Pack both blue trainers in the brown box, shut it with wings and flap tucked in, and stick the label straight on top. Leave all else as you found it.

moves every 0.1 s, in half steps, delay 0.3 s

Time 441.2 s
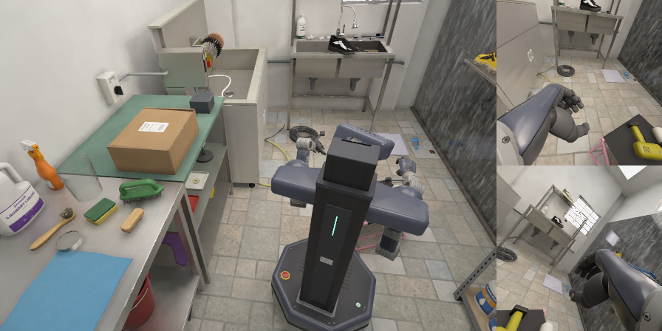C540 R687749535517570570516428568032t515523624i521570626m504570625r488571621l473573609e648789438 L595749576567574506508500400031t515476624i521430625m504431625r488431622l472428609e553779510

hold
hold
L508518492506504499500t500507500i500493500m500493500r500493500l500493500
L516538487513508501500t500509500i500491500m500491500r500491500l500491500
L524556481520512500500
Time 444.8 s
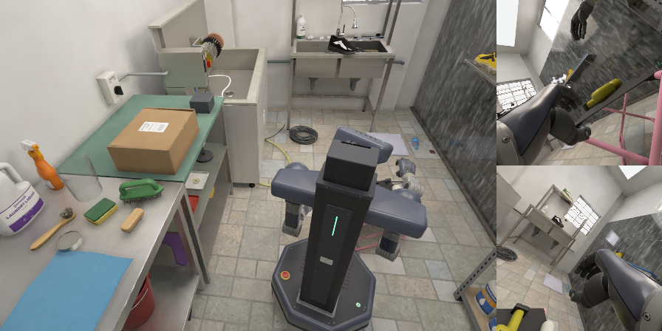C540 R687751535517570570516428568032t515523624i521570626m504570625r488571621l473573609e649791438 L627826551581551527450586487047t515484624i521422625m504422625r488422622l472420609e541793475

L541514511t499501501i500502501m500503500r500504500l500503500
L536508508t499498500i500504500m500505500r500506500l500505500
L534504507t500499501i500505500m500504500r500505500l500505500
L534500507t500497500i500506500m500505500
L532500508t500497500m500505500l500503500
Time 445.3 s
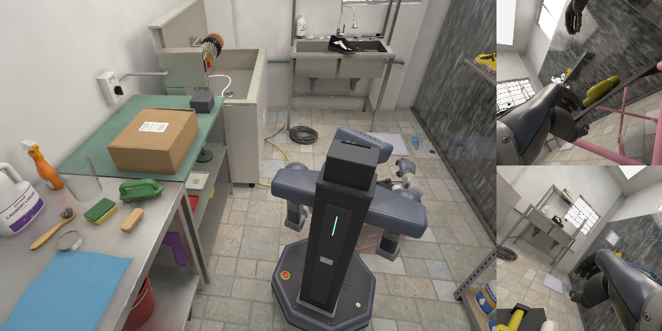C540 R687751535517570570516428568032t515523624i521570626m504570625r488571621l473573609e649791438 L638831554581551527450586487032t515475624i521428625m504427625r488429622l472426609e546792484

L530500509t501491498i500504499m500503500l500502500
L529500507t500499500i500501500m500502500
L527500506t500494499i500504499
L517500504t499504501i500499500
Lt499502501i500499500
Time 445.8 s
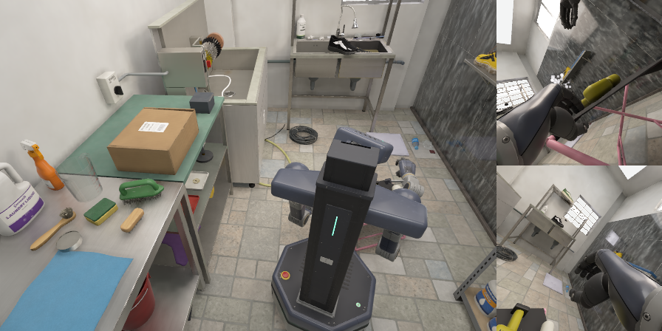C540 R687751535517570570516428568032t515523624i521570626m504570625r488571621l473573609e649791438 L647832556581551527450586487022t515471624i521435625m504434625r488434622l472431609e552790490

hold
Lt500497500i500503500m500504500r500505500l500505500
Lt500495500i500504500m500505500r500506500
Lt500495500m500505500r500506500l500505500
Lt500496500i500504500m500505500r500506499l500506500
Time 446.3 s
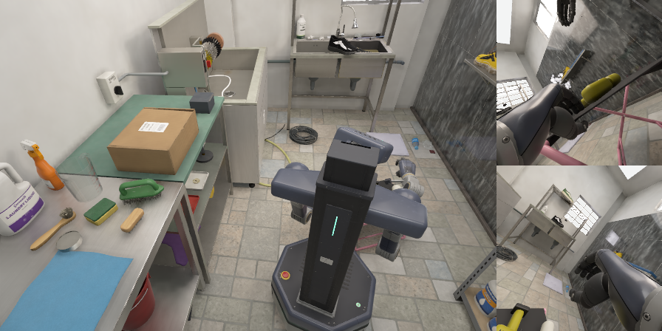C540 R687751535516570570516428568032t515523624i521570626m504570625r488571621l473573609e649791438 L651832557581552527450586487022t515471625i521435625m504435625r488434622l473432609e555789493

Lt500496500i500504500m500505500r500506499l500505500
Lt500495500i500504500m499500500r500506500l500506500
Lt500497500i500499500m500499500r500505500l500506500
Lt501489496i500505498m500504498r500501500l500502500
Lt503478491i499511496m501508497r500504498
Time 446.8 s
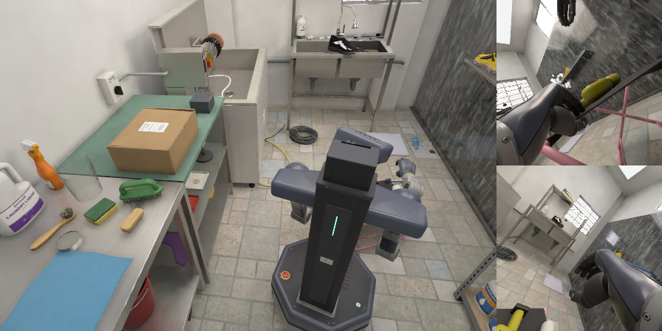C540 R687751535516570570516428568032t515523624i521570626m504570625r488571621l473573609e649791438 L651832557581551527450586487009t515465625i521440625m504441626r488444621l472441609e555789493

Lt504471486i499516494m501510496r501506497
Lt503474488
L500498500498500501500t502477489m500511495
hold
hold
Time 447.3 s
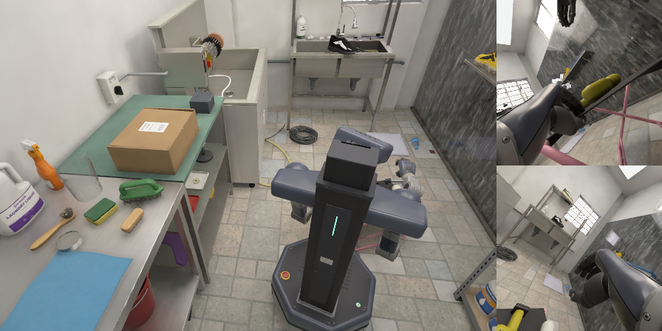C540 R687751535516570570516428568032t515523624i521570626m504570625r488571621l473573609e649791438 L651832557582551528451586488003t516459623i520442625m504441625r487444622l473444609e555789493

hold
L496494500
L491488499
L486486502
L482486503
L480490504
